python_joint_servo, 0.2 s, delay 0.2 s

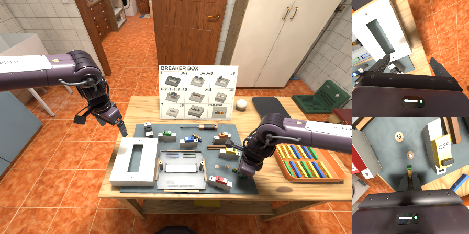R joints 95 60 -121 115 -65 -9 -101, 386 -270 35, -1 -1 -100, 89 -45 0, 11. L joints 121 44 -131 99 -68 18 113, 504 263 173, 0 0 -100, 46 89 0, 110. Torso joints 752. Base. Camera 135 1 652, 67 1 -74, 1 -100 0
right.servo_j([1.652, 1.051, -2.117, 2.004, -1.126, -0.158, -1.769])
right.gripper.move(0.011)
left.servo_j([2.109, 0.763, -2.288, 1.727, -1.184, 0.322, 1.980])
left.gripper.move(0.110)
torso.move(0.752)
base.move(0.000, 0.000, 0.000)

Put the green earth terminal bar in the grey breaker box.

right.servo_j([1.687, 1.034, -2.090, 2.036, -1.170, -0.138, -1.742])
right.gripper.move(0.000)
left.servo_j([2.105, 0.769, -2.276, 1.725, -1.197, 0.322, 1.850])
torso.move(0.751)
